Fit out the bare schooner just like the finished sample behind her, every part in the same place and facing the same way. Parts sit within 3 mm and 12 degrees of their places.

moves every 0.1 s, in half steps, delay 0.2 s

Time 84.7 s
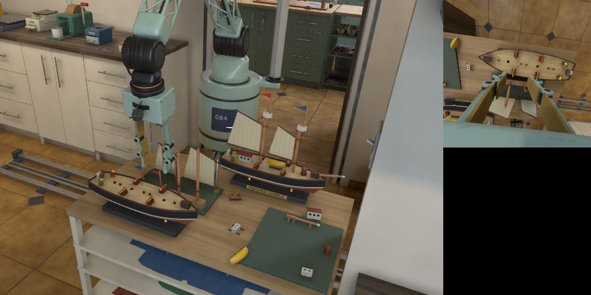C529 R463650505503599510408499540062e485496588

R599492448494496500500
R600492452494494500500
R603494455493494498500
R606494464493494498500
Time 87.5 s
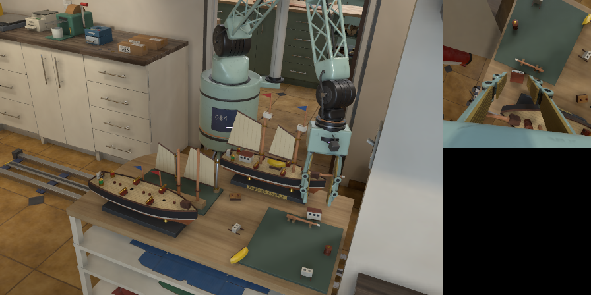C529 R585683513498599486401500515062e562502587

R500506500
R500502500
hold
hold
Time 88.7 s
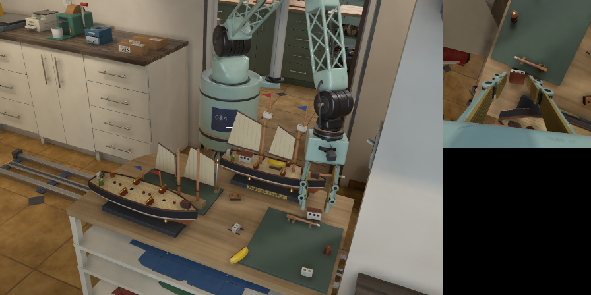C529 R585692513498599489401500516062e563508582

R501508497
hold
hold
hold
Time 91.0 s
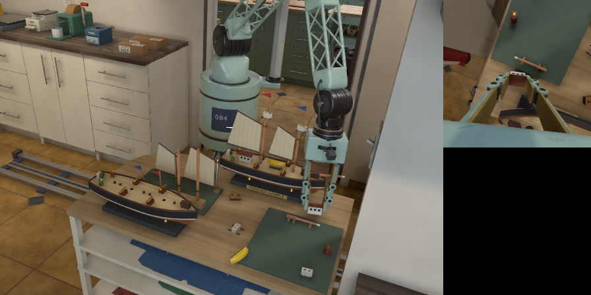C529 R585686515498599488401500516045e563504585

R501418515
R487418487504502501500
R466424456
R437442449506502500500
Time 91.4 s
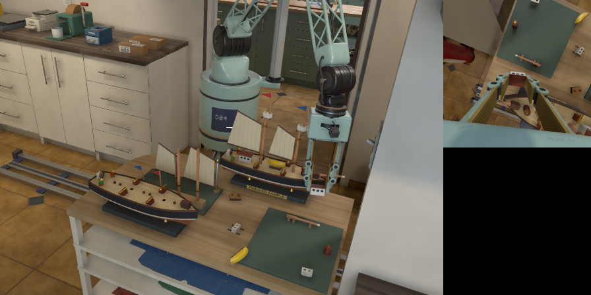C529 R585671518498599487401500516045e560494593

R413460460504504499500
R398474471502504499500
R394482480502504499500
R394490487503504501500
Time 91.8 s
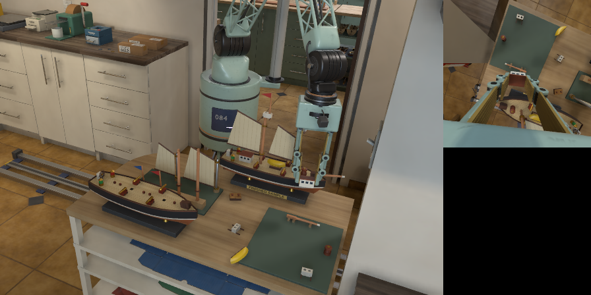C529 R567658508499600491402501519045e546489594

R391496490503506503500
R392500492505506503500
R391500494505506503500
R391502496506506500500
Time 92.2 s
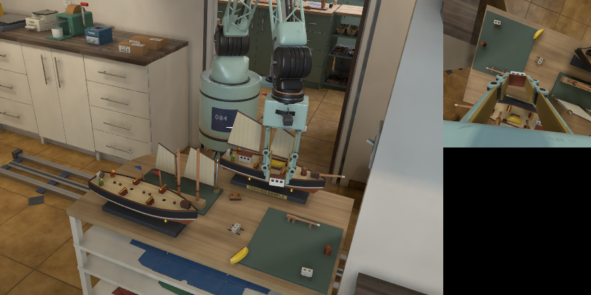C529 R544657505500600494403501522045e532489592

R392502498506506500500
R392502498507508502500
R392500500507508502500
R391498501507508502500
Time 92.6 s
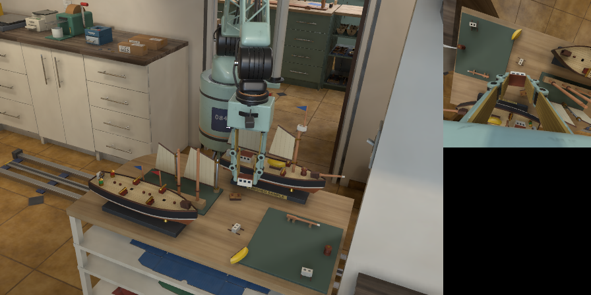C529 R523657504501600498404501526045e521490590

R391500503506508500500
R392500506506508500500
R393498508506508500500
R394496512506506500500
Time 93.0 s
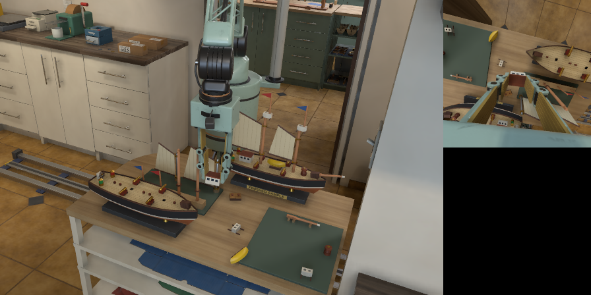C529 R495657504503600504406501533045e503493587

R394494517504506501500
R393494521505506503500
R396494522505506503500
R398502523506504500500
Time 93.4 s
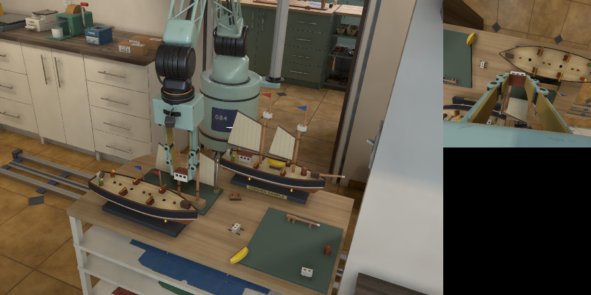C529 R475656507505600507407502537045e492494588

R396510524504504501500
R395520520504504501500
R399524519
R406530515503502503500
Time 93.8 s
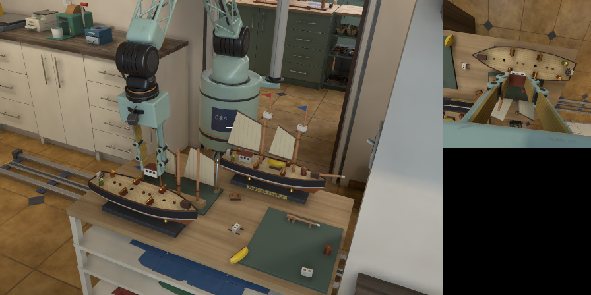C529 R451657512506599511409501541045e478497589

R414530514501502504500
R427528510501502504500
R444526508
R465518503
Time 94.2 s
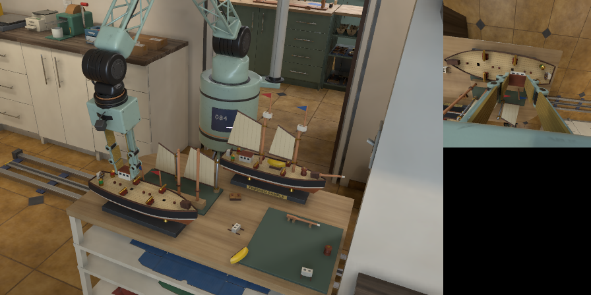C529 R431663515507599513409501542045e465504587

R482514502499500503500
R494508502
R498506501
hold
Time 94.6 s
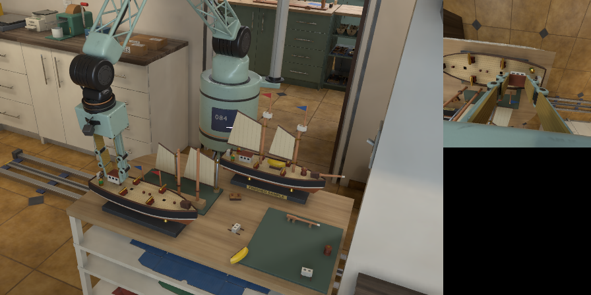C529 R424667516507599513410500543045e459508586

hold
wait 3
R500502500
R502506499
R502510499
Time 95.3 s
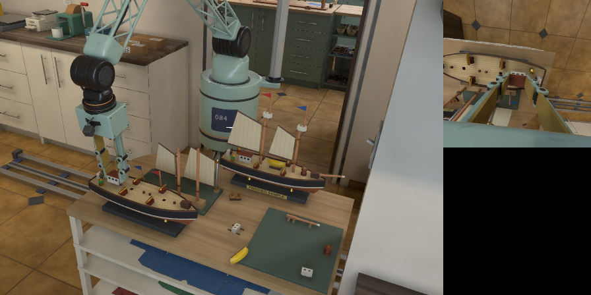C529 R424668516506599513410500543045e459508586

R500510500
R500510500
R501510502
R501516502
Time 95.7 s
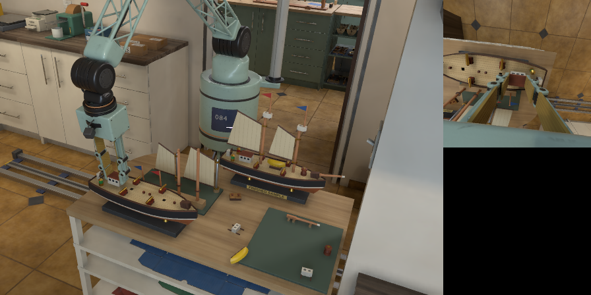C529 R424669516506599513410500543045e459509586

R501520502
R500500500
hold
hold
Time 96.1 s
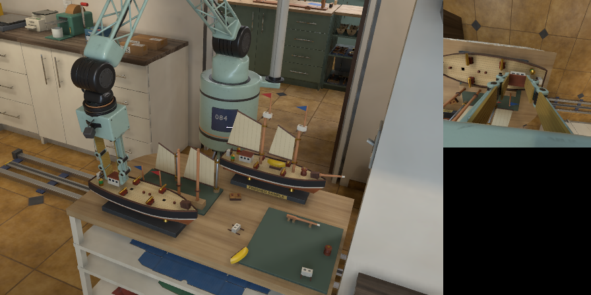C529 R424669516506599513410500543045e459509586

hold
hold
hold
R500496500
R500494500
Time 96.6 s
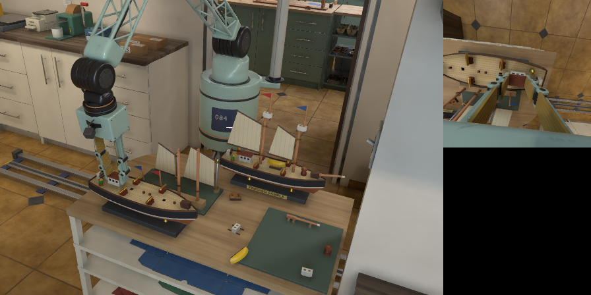C529 R424669516506599513410500543045e459509586

hold
R500498500
hold
hold
hold
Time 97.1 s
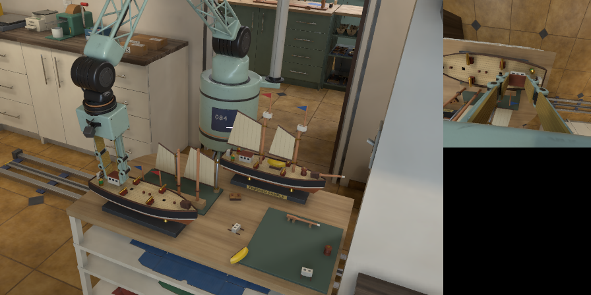C529 R424668516506599513410500543045e459508586

hold
R501502502
R501502504
R501504502
R500508500
R500510500
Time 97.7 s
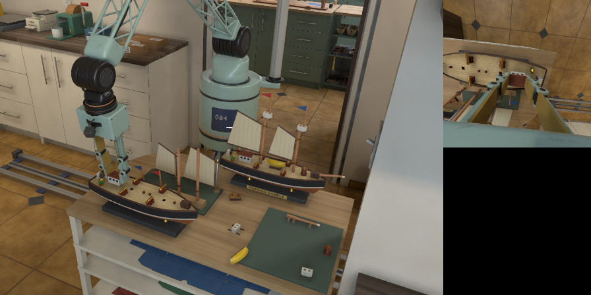C529 R424669516506599512410500543045e459508586

R500510500
R500508500
R500510500
hold
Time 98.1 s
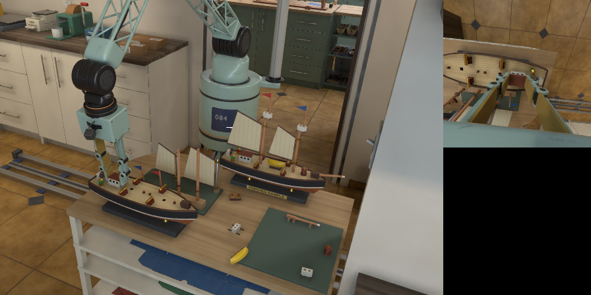C529 R424671516506599512410500543045e459509585

hold
R500500500
hold
hold
hold
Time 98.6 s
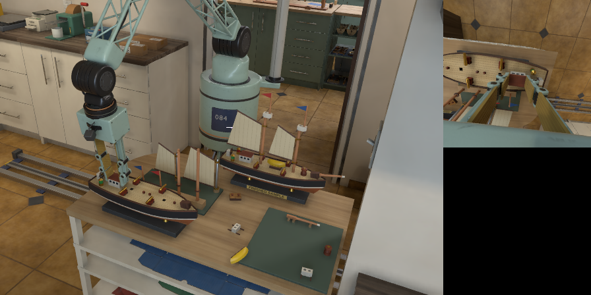C529 R424671516506599513410500543045e459510585

R500500500500500500510
hold
hold
hold
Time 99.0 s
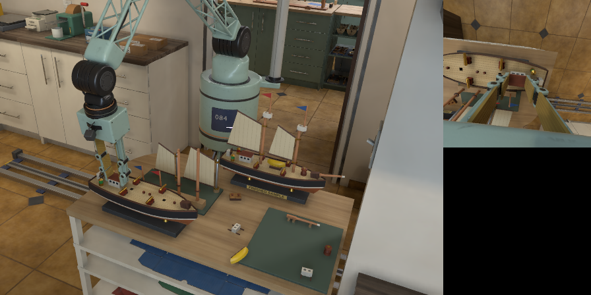C529 R424671516506599513410500543054e459510585

hold
hold
R500470500
R503438501
R512416504500504500500
